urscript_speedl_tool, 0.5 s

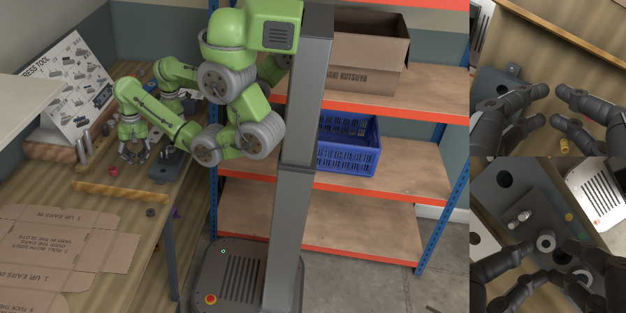R -204 903 1296, 0 100 0, 69 0 -72, 29, tips 18 -22 146, 18 23 147, -18 6 146, -18 -6 146. L -297 875 1101, 0 100 0, -97 0 -24, 5, tips 18 15 144, 18 -6 145, -18 -9 144, -18 10 144. Base. Camera 985, 2 62 79, 100 -3 0

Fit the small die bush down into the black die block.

speedl(in_tool([0.000, 0.001, -0.010, 0.00, 0.00, 0.00]), a=5) # right
rq_move(197) # right
set_thumb([0.000, 0.000, 0.000]) # right
set_index([0.000, 0.000, 0.000]) # right
set_middle([0.000, 0.000, 0.000]) # right
set_ring([0.000, 0.000, 0.000]) # right
speedl(in_tool([0.000, 0.000, 0.000, 0.00, 0.00, 0.00]), a=5) # left
rq_move(255) # left
set_thumb([0.000, -0.008, -0.002]) # left
set_index([0.000, 0.010, -0.003]) # left
set_middle([0.000, 0.011, -0.003]) # left
set_ring([0.000, -0.011, -0.003]) # left
set_base([0.000, 0.000, 0.000])
